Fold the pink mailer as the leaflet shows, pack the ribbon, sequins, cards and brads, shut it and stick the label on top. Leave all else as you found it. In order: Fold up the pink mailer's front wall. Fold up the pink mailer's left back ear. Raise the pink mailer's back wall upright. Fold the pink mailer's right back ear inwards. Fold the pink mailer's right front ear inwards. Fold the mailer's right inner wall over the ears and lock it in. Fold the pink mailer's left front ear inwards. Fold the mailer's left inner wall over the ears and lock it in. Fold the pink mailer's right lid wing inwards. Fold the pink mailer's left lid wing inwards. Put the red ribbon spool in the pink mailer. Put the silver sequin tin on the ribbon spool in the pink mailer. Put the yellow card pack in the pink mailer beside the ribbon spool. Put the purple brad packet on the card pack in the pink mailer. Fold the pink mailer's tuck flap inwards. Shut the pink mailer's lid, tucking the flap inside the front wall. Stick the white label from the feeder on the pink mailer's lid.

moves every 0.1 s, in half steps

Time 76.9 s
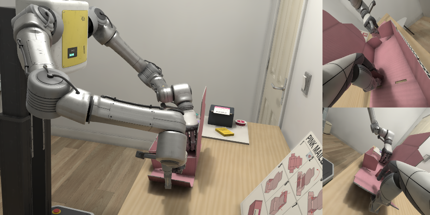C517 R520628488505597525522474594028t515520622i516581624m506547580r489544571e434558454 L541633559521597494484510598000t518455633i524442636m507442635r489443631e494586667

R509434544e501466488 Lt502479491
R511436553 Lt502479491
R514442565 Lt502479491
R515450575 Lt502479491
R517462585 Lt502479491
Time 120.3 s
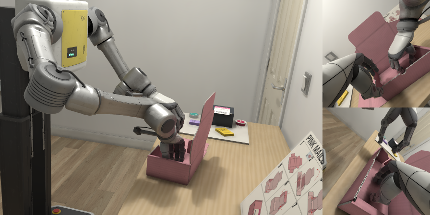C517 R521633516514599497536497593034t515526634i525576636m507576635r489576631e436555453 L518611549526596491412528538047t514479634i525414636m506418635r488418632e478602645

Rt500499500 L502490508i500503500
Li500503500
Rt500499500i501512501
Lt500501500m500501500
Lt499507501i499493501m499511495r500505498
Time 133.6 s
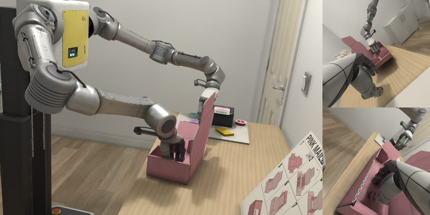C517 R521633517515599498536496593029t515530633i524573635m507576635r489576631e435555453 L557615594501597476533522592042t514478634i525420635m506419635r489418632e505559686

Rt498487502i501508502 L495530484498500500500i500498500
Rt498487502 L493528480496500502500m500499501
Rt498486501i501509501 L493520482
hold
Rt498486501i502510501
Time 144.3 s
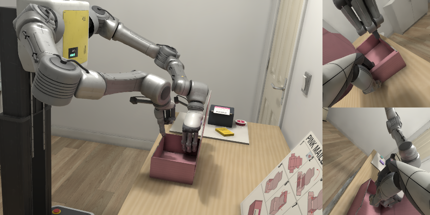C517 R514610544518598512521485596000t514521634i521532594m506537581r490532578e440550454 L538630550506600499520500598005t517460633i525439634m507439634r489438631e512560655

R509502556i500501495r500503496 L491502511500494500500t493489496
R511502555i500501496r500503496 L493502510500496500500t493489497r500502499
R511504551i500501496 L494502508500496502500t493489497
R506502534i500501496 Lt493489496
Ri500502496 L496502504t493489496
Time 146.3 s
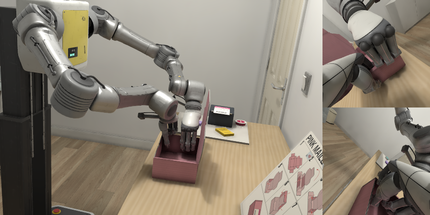C517 R518626554517597514512484598001t514521634i521538576m505538576r490536572e448560463 L537630552506600499516500599005t517459633i525438635m506438634r489438631e512560657

Ri500500507m500500507 Lt493489496r500502500
R498526496i500501508m500500508 Lt493489496
Ri499502508m501500508 Lt493489496
Rm501501507 Lt493489496r500503499
Ri499502505m501502504 Lt493489496
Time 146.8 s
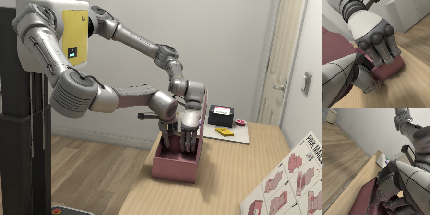C517 R518626553517597514512483598000t514521634i520538580m506537580r490536572e448560463 L536630552506600499516500599005t517459633i525438635m506438634r489438632e512560657

Ri500502503m501502502 L498500500498500500500t493479491i498513495m500510495r500505498
Ri501502501m500502500 L498502500t495468484i497519492m500513493r500506498
R496528498i501502500m499502499 L498504502t495468484
R496532496i502501500m498501499 L498506502t495468484r500506498
R496534496i502499501m498499500 L498508502t494470485i496517493m498512494
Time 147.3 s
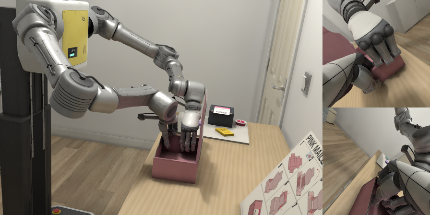C517 R518626553517597515512483598002t514521634i521540576m506540576r490536572e448560463 L537631552507600499516500599003t517458632i527439635m508439634r489439631e511561658

R496536494i501497503m499497503 L498512502t494472486i496516493
L498514502t493474488i496515494m498511495
R496538492i498499505m501498505 L498516502t492476489i496514494
Ri497500506m502499506 Lt491476489
Ri497501508m503500508 Lt491477489
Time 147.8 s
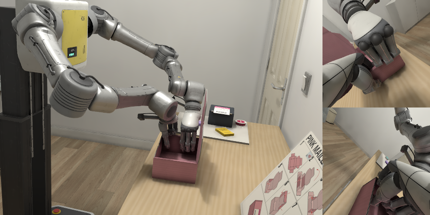C517 R518626554518597514512483598000t514522634i521537576m505537577r490536572e448560463 L536631552507600498516501599003t517458632i525439635m506439634r489439631e511561657

Ri498502508m502501508 Lt491475489i498515494m500511494
Ri500503508m501503508 Lt491473488i497516494m500511494
Ri502504507m499504506 Lt492471486i497516493m500511494
Ri503504506m498504505 Lt492471486
Ri503503504m497504503 Lt492471487
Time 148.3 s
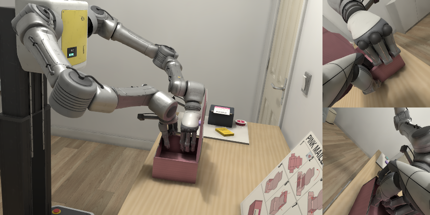C517 R518626553518597515512483598001t514521634i520539579m507539579r490536572e448560463 L536631552507600498516501599003t517459632i525440635m507440634r489440631e511561657

Ri502501503m497502502 Lt492471487
R496532498i500500502m500500502 L498512502t491476490i497512495m499509496
R496522498 L498510502t491479491i498510496m499508496r500504498
R498510498 L500506502t491481492i498509496m499507496
R498494498 L498502502t492482494i499509497m499507497r500503499
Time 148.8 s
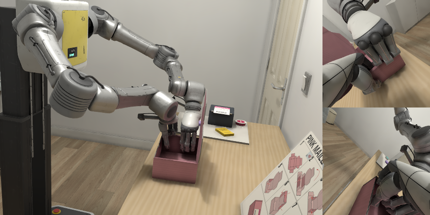C517 R518626553517598514512483598002t514521634i522539578m505540578r490536572e448560462 L536631552506600499516500599004t517460632i525439634m507440634r489440631e511561657

R498472498 Lt492483494i499508497
R498450502 L498502504t492484494m499506497
R496436502 L498502504t493484494i498507497
R496436502e507460490 Lt493485495
R498452502 Lt493485495
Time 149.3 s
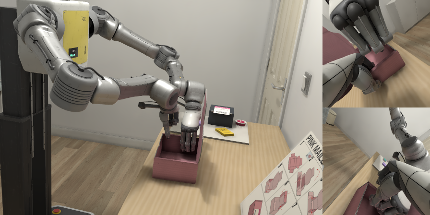C517 R518616552516598514512484598002t514521634i522540580m505540580r490536572e448553460 L537631552506600499516500599004t517460632i525439635m507439634r489440631e511561658

R500478502 Lt493485495
Lt493485495
R498500502 L498502502t493486495
Lt493486495
Lt493486495i499507498
Lt493486495
Lt493486495
Lt493486495
Lt493486495
Lt493486495
R498500502 Lt493486495
R498496492t497480499i500500518m500503522r499501523 Lt493486495
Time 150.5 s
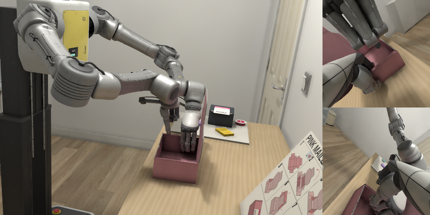C517 R518611552516598514512484598002t514521634i522540580m505540580r490536572e448551459 L536631552506600499516500599004t517460633i525439635m507439634r489440631e511561658

R491482458502504502500t497483500i502519547m501533555r499534557 L500502502500502500500t493486495
R485470423504510502500t499491500i503535550r499540552 L502502500500506500500t493486495
R484472399508516504500t500502500 L504502498500510500500t493486495
R486482393510520505500 L506502498500512500500t493486495
R490488392510522507500 L508502498500512500500t493486495i499508497
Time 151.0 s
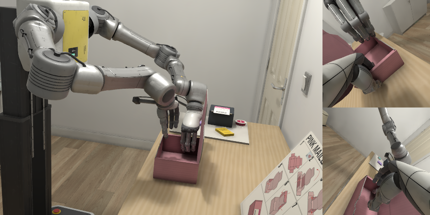C517 R515606533516597517523479595048t512509635i524573635m506573635r488574631e434544450 L537631551506600499522500598004t517460633i525439635m507440634r489441631e512560656

R490490394510522507500t500501499 L508502498498512500500t493486495
R490488394510522505500t501504499e438476474 L506502500498510500500t493486495
R488490405508520506500t501507500e447478479 L502502500500508500500t493486495
R493492442504512504500t502509500e471488490 Lt493486495
Rt502510500 L500502502t493486495m500505498r500501500
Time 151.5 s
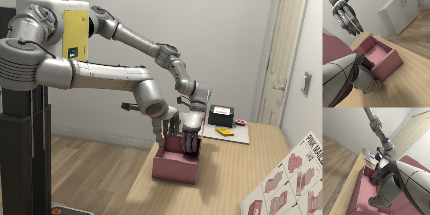C517 R512604508515596523540473588041t513516634i524573636m506573635r488574631e419539443 L539631551506600499529500596004t517460633i525438635m507440634r489441631e513559653

Lt493486495
R500500506500500500500t501506500 Lt493486495
Rt501505500 Lt493486495r500502499
Rt500502500i500499500 Lt493486495
R502498498t500506499i500496499m500499500 Lt495490497i499506498m499504499
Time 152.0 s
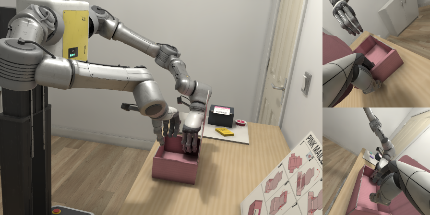C517 R513604508515596523540473588031t514526634i524573636m506573635r488574631e419539443 L539631551506600499529500596004t517460633i525438635m507440634r489441631e513559653

R509500479506502504500t500501500i501500500m500501500 Lt498497499i500502499m500501499r500500501
R516502461512506505500t500501500 Lt500501500i500499500m500499500r500499500
R519504451514508505500i500503500 L500500502r500499500
R519504451514506503500 L498496502498498500500i500499500m500499500r500498500
R517504453516506503500 L498484502500484502500t500501500i500499500m500499500r500498500
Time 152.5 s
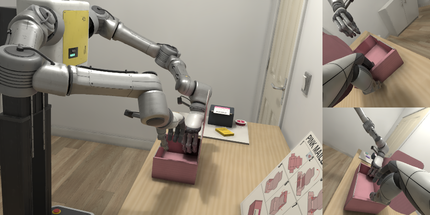C517 R517605499513594532545466583030t515527634i525574635m506574635r488574631e419544444 L539631550506600498529500596008t517462633i525437635m507438634r489440631e512559653

R517502453516506505500 L496472502500474502500t500503500i500497500m500497500r500496500
R517502451514508505500 L496460502500480500500t499508500i500493500m500491500r500492500
R519504451514508505500e525520513 L496452504t499508500i500493500r500490500e509474510
R519504451514506505500 L498432502t499505501m500495501e514460505
R521504451514506505500 L494422494498500500500m500498501e514458501
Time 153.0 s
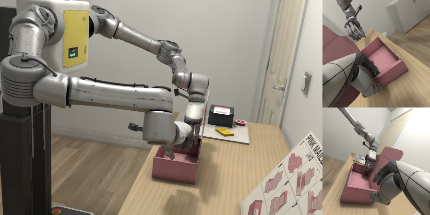C517 R521606487511589544551457575030t515527634i525574635m506574635r488574631e422549446 L539622551506600499516500599024t515470633i525429635m507429634r489430631e514553657

R519504451514508505500 L478438473498498496500
R519504453514508505500 L459464448496498492500
R521504455512506505500 L448492435495500490500
R525506456512506503500 L450514437495500490500
R534508466508504504500 L467546458
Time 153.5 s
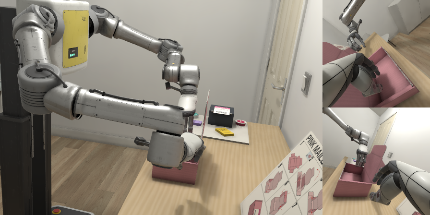C517 R528607473510583556557449565030t515527634i525574635m506574635r488574631e431555451 L530613538512599497515501599026t515471634i525429635m507428635r489428631e515553650

R541510478506504504500 L483574481498498496500
R548508491 L494586498
R544508499 L496584504
R526504504 L496562504
L498540502
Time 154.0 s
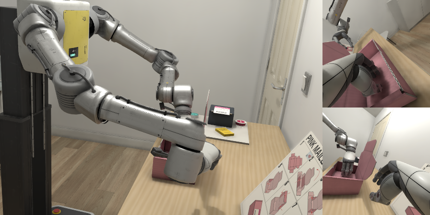C517 R539610470510581558559448562030t515527634i525574635m506574635r488574631e449556462 L528632535513599496514502599026t515471634i525428635m507428635r489428631e509566646

L498526500
L496528504
L498530504
R502500502 Lt500498500i500498501
Lt500497500i500497501
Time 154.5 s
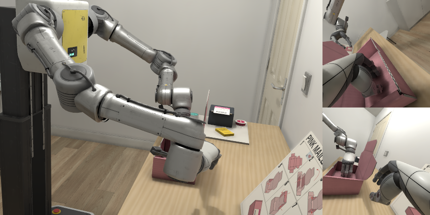C517 R538610470510581558559448562030t515527634i525574635m506574635r488574631e450555462 L528633535515599496515502599027t515472634i525430634m507428635r489428631e509566645

hold
Lt501493499i500500501m499501500
Lt501488498i500503500m499503499
R502498502 Lt501486497i500504499
Lt501486497m500502499
L498530506500500502500t501487497i500503499
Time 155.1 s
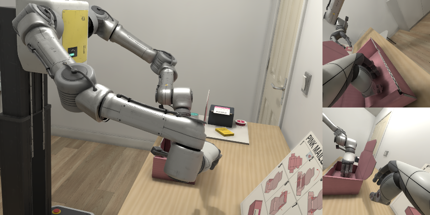C517 R538610470510581558559449562030t515527634i525574635m506574635r488574631e450555462 L528633535514599496515502599025t515472634i525430634m506431634r489428631e509566645

Lt501488498
Lt501488498
R500498502 Lt501486497i499505499
R516498527 Lt501486497
R538498566e513504511 L498530506t501486497
R528500568 Lt501487497
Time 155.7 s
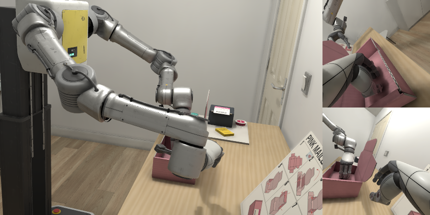C517 R542610476510581558559449562030t515527634i525574635m506574635r488574631e451556463 L528634535514599497515501599023t515471634i524432634m506431634r489428631e509566645

R490500539 Lt501488498i500502500
R465500510
R462498500
R468498504502500498500 Lt501489498
R471500512500500494500i500499500 Lt501490498i500501500
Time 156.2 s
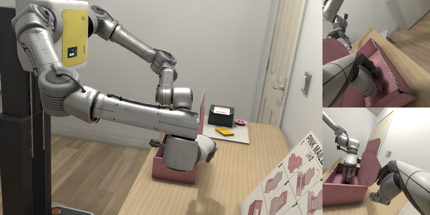C517 R536609481510581557559448562031t515527634i525575635m506574635r488574631e440558457 L528633535514599497515501599022t515471634i524433634m506431634r489428631e509566645

R471500520500500492500 Lt501491498
R469500524497500490500i501499500e455500479 Lt501491499i500500501m500499501
R470500534495500486500 Lt501491499
R472498542493500482500 Lt501489498m500501500
R475496552491500479500i501501501 Lt501489498m500500499
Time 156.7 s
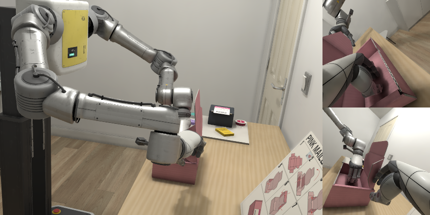C517 R529610488520582554554445564029t515527634i524571635m506574635r488574631e427558451 L528633535514599497515501599023t515472634i524434634m506431635r489428631e509566645

R480498559486500475500i501503501 Lt501492499
R484504565484500473500 Lt501494500i501498501m500498501
R486510571482502471500e467504492 Li501497501
R498510564482504471500m501505502
R511510549482506473500 Lt500495499
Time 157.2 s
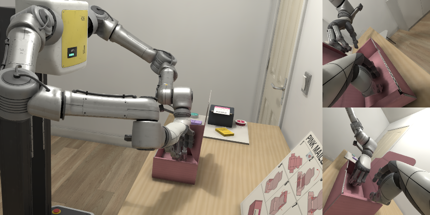C517 R526610501538582543543443570030t515527634i525574636m506573635r488572631e416559448 L528633535514599497515501599024t515471634i524434634m506429635r489428631e509566645

R524508535487506477500m501500500 Li501497501
R530508524491506483500i500499500m500499500r500503501 Lt500497500
R533506514495506490500 Li501496501
R535502508 Lt500494500i501497501
R528502502r500503501
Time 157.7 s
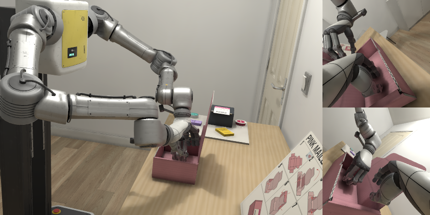C517 R534612508553578533538443573030t515527634i525573636m507574636r489573631e419562450 L528633535514599497514501599024t515471634i524433634m506429635r489428631e509566645

R516500501
Rr500505501 Lt500496500
R502500500500500500500
R488500495500498502500r500506502 Lt500497500i500497501
R465498486502496506500e475488487
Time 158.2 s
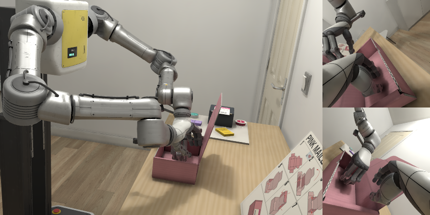C517 R535612507553578533538443573030t515527634i525573636m507574636r489574631e420563451 L528633535514599497515501599024t515471634i524433634m506429635r489428631e509566645

R459496478505494512500e475484485 Lt500498500i500496501m500499500
R472492474509494515500e492488492
R484492473511494517500r499500500
R490494475511494519500r499500499
R496494470511494519500r499499499 Lt500496500i501497501m500501500
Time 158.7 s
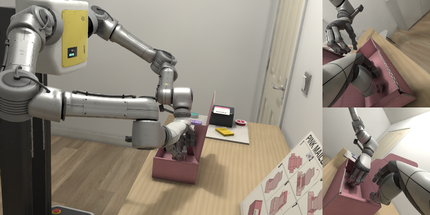C517 R527610502541581542541443571030t515527634i525573636m507574636r488577632e417560448 L528633535514599497515501599024t515471634i524433634m506428635r489428631e509566645

R504494466511496519500r500499499 Lt500494499i501498501
R510496463511498519500r500499500
R514496463511498519500r500499500 Li500498501
R516498459511498521500r500499500
R521500453514498525500
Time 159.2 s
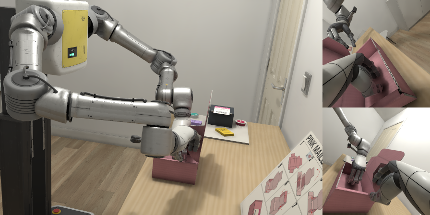C517 R529609492525582551549443566030t515527634i525573636m507573636r488575631e423559450 L528633535514599497515501599024t515471634i524433634m506429635r489428631e509566645

R518502463509498519500e547490513
R509502481505500510500r500499500e526492506
hold
hold
hold
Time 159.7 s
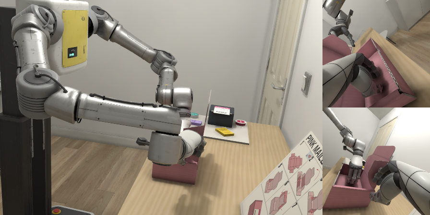C517 R530609487518581556554445563030t515527634i525573636m507573636r488574631e429558452 L528633535514599497515501599024t515471634i524433634m506429635r489428631e509566645

hold
hold
R502502502
hold
hold
R496500498i500501500 L498522504
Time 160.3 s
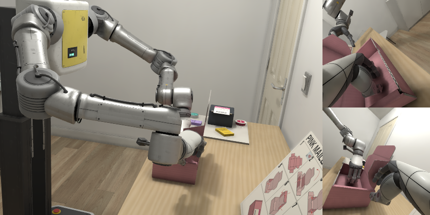C517 R530610487518581555554445564030t515527634i525573636m507573636r488574631e429558452 L528633535514599497515501599024t515471634i524433634m506429635r489428631e509566645

R461496486498500502500t499496501i500504500m500504500r500504500 L494488506
R427492478494500502500t499493500i500507500m500508500r500507500 L488444507t500497500i501496501m500499500r500499500e515472517
R415486493484502503500t499491500i500509500m500509500r500509500 L484404505t499503501i501495501m500497500r500498500e523450519
R425482519472502506500 L483390509496500500500t499505501i500496501
R446484535466502508500 L492406535488494505500i500497500
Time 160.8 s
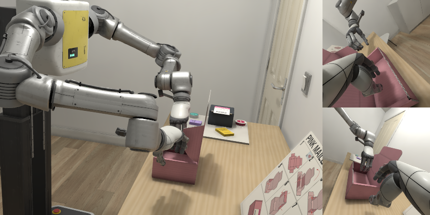C517 R516608485516587546556454568048t513519634i525583636m507583636r488583631e413549444 L526618535514599496515502599027t515470634i525428636m506427635r489426631e513558649

R464490542464502508500 L504428560481490509500
R475494546464502508500 L511452577475486514500t500501500
R477492547464504508500 L515468581473486516500
R483494553466508508500 L519480581471484516500
R494496564470514508500 L525486577471482518500
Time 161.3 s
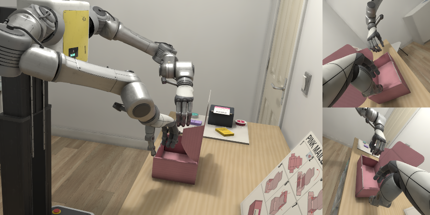C517 R509607495510598515562482577050t513518634i525584636m507584636r488584631e412531441 L528605552505597475502525597029t515472634i525426635m506426635r489426631e509559675

R515502581478520505500 L536496570473482520500
R538508594484528503500 L548506563475482520500
R553520589490530503500 L554512561477482521500
R563532576492530500500 L554514561477482521500
R565554546494522500500 L556512559475482520500
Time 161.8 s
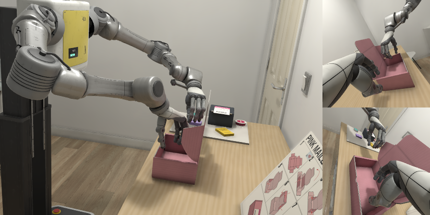C517 R520612517506600499579495561050t513518634i525584636m507584636r488584631e427544447 L541606569493587452478546586029t515472634i525426635m506426635r489426631e502560692

R561568520498514498500 L557512553477482519500
R538570504500508498500 L572516530485488515500
R512562497 L580520503490494509500
R500556494 L554514491
R498552496 L518504495500498500500
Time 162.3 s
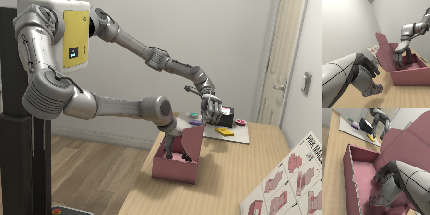C517 R527628518506600499582495557050t513518634i525584636m507584636r488584631e433559454 L558610573489581442467552579029t515472634i525426635m506426635r489426631e499569688

R498542500
R496534502
R498528502
R498528498
R498530498t500501500
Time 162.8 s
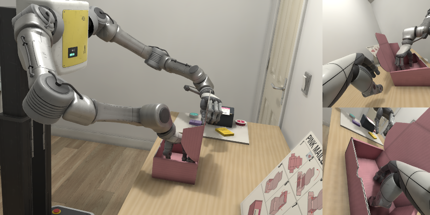C517 R527633519507600498582496557050t513517634i525584636m507584636r488584631e433563456 L557609574490581442467552579029t515472634i525426635m506426635r489426631e500568688

hold
Rt500502501
R496528496
hold
Rt500503501
L500498496
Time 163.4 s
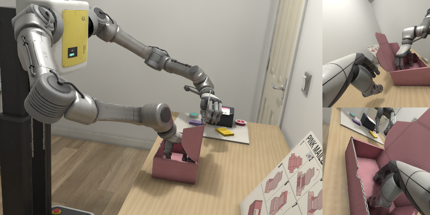C517 R527634519505600497582498557051t513517634i525584636m507584636r488584631e434563456 L557610574490581442467552579029t515472634i525426635m506426635r489426631e500568687

Rt500503501i499499499
hold
Rt500503501 L500500496
Rt500504501i500501500
L500500498
L504500474
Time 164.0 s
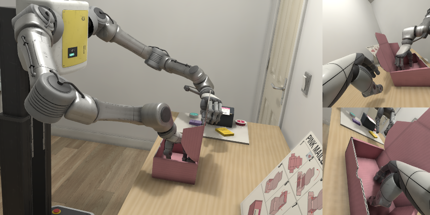C517 R527633519505600497582498557050t513517634i524584635m507584636r488584631e434562456 L557610573490581442467552579029t515472634i525426635m506426635r489426631e500568687

L512500431e527496442
L503500424
L480498461500498500500
L464500498
L467500512
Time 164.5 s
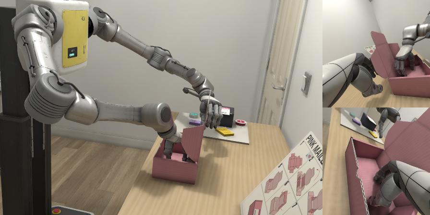C517 R527633518505600497582498557050t513518634i524584635m507584636r488584631e435562456 L555610563490581442466552579029t515472634i525426635m506426635r489426631e503567682

Rt501504500 L470500506500500498500
L470500500500500496500i500501500
L465500492500500492500
L461500486499500490500i500501500
L459500476499502486500e488520503
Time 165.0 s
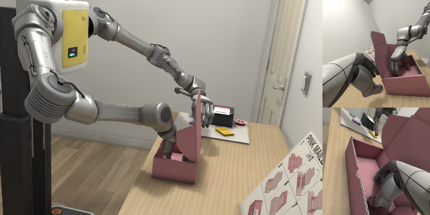C517 R527633518505600497582498557050t513517634i524584635m507584636r488584631e434562456 L547610563495581442468554578029t515472634i524427635m506426635r489426631e502564687

L458498466501502484500e469562490
L455498457503500478500i501498501
L457498450504500472500
Rt501505501 L461502444506498468500i502497501
L464508438506496466500
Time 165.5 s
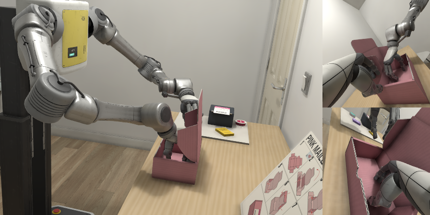C517 R527633519505600496582498557050t513517634i524584635m507584636r488584631e434562456 L537609553512582445480557580028t515472634i525427636m506430634r489426631e491585680

L476510441506494466500i500499500m501495502
Rt501505500 L493512448506494468500i499500500m501496501
Rt501505500 L509512457504492474500m500499500
L520510467503492480500r499497501
L527506474501492488500m500501500
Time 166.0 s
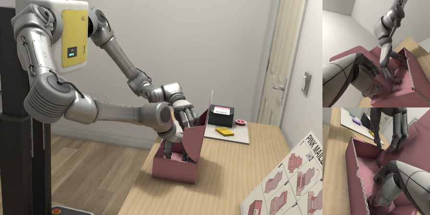C517 R527633518505600497582498557049t513518634i524584635m507584636r488584631e434562456 L537612541536579449490557582030t515472634i525426636m506425635r489428631e481599665

L531504480500496494500
L527502488r500496500
L516500495
Rt501504500 Lr500495501
hold
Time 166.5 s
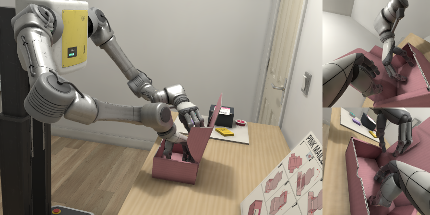C517 R527633518505600497582498557049t513518634i524584635m507584636r488584631e434562456 L541612539539577450490558581030t515472634i525426636m507426636r489428630e482599661

L492500508500502502500r499494502
L473500524500504506500
L470498534501506512500
Rt501504501 L482496535499506518500
L494492532497506520500
